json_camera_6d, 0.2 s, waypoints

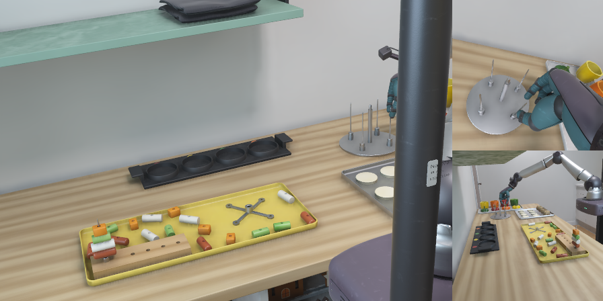R 444 -108 1518, -17 89 42, 6 -42 91, 12, tips 16 28 124, 15 67 125, 7 43 72, -10 41 62, -22 41 56. Base. Camera 1498, -9 -91 -41
{"arm": {"position": [0.444, -0.108, 1.518], "rotation": [-0.984, -0.179, -0.023, 0.055, -0.422, 0.905], "gripper": 0.012, "thumb": [0.016, 0.028, 0.124], "index": [0.015, 0.067, 0.125], "middle": [0.007, 0.043, 0.072], "ring": [-0.010, 0.041, 0.062], "little": [-0.022, 0.041, 0.056]}, "base": [0.000, 0.000, 0.000]}

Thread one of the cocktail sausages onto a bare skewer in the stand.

{"arm": {"position": [0.412, -0.146, 1.484], "rotation": [-0.986, -0.131, -0.102, -0.040, -0.408, 0.912], "gripper": 0.012, "thumb": [0.015, 0.027, 0.124], "index": [0.015, 0.066, 0.125], "middle": [0.007, 0.043, 0.074], "ring": [-0.010, 0.041, 0.064], "little": [-0.022, 0.041, 0.057]}, "base": [-0.001, 0.000, 0.000]}
